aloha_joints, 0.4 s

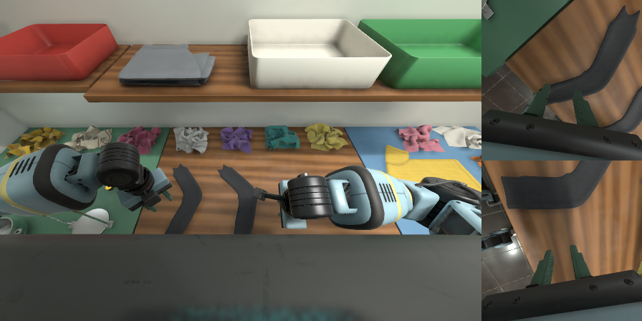R joints 74 37 -80 139 46 -104 3, 325 -125 881, 26 0 -97, 97 0 26, 30. L joints 78 61 -75 133 69 -90 111, 340 248 881, 0 0 -100, 65 -76 0, 41. Torso joints 456. Base. Head 0 54. Camera 156 0 1362, 58 0 -81, 0 -100 0
[1.353, 1.057, -1.308, 2.320, 1.205, -1.577, 1.929, 0.38, 1.292, 0.647, -1.399, 2.424, 0.801, -1.807, 0.049, 0.27, 0.456, 0.000, 0.000, 0.000, 0.002, 0.949]

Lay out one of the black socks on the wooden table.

[1.353, 1.055, -1.308, 2.320, 1.205, -1.578, 1.931, 0.38, 1.292, 0.649, -1.398, 2.425, 0.800, -1.806, 0.048, 0.27, 0.456, -0.002, 0.054, 0.000, 0.001, 0.948]
